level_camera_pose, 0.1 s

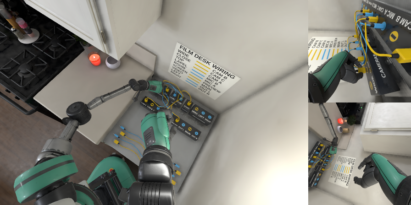R 77 430 104, 62 67 41, -55 0 84, 16, tips 15 25 124, 15 68 125, 7 44 74, -10 40 66, -21 39 59. L 124 938 480, 42 66 62, -88 12 46, 4, tips 10 -34 124, 15 -62 126, 7 -45 63, -10 -44 56, -22 -42 51. Base. Camera 1028, 8 93 36, 100 -8 0
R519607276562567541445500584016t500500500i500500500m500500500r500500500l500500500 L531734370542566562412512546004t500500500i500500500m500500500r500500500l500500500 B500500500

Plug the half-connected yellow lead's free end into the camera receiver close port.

R519608277562567541445500584016m500499499l499500500 L530737371538567564410512541000t509468486i507536482
